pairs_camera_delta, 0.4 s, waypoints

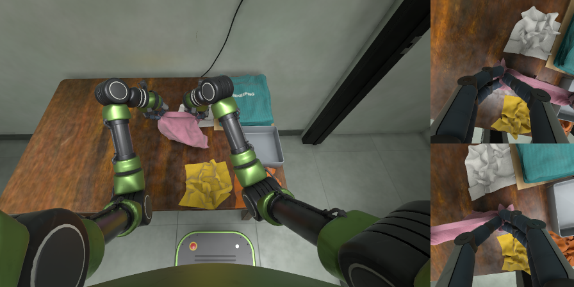R -70 -118 789, -2 22 98, 99 13 -1, 0, tips 0 -8 146, 12 4 147, -12 5 147. L -226 -118 788, 1 20 98, 97 -25 5, 0, tips 0 8 146, 12 -5 147, -12 -5 147. Base. Head 0 60. Camera 859, 0 -50 -87

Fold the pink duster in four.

R: position x=-53 y=-53 z=-24 rotation rx=+2.6 ry=-1.0 rz=-2.8 thumb thumb_x=+0 thumb_y=+13 thumb_z=-6 index index_x=+0 index_y=-9 index_z=-4 middle middle_x=+0 middle_y=-10 middle_z=-4 | L: position x=-56 y=-53 z=-25 rotation rx=+2.6 ry=-1.5 rz=-1.3 thumb thumb_x=+0 thumb_y=-12 thumb_z=-5 index index_x=+0 index_y=+11 index_z=-5 middle middle_x=+0 middle_y=+9 middle_z=-4 | base forward=+0 left=+0 turn_left=+0.0 | head pan=+0.2 tilt=+0.0
